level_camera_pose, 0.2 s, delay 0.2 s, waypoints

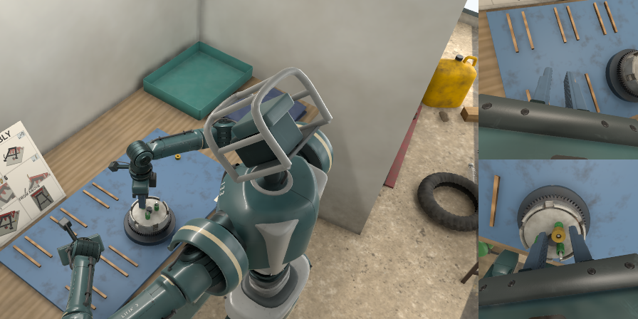R -189 1264 1018, 0 100 0, -6 0 100, 34. L -344 1236 811, -32 75 58, 87 -1 49, 21. Base. Camera 2233, 7 72 69, 100 -9 0
R453816505500600500494500600034 L414809453468575558587499549021 B500500500

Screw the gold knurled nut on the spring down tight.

R453816505500600500504500600010 L414809453469575558587499548021
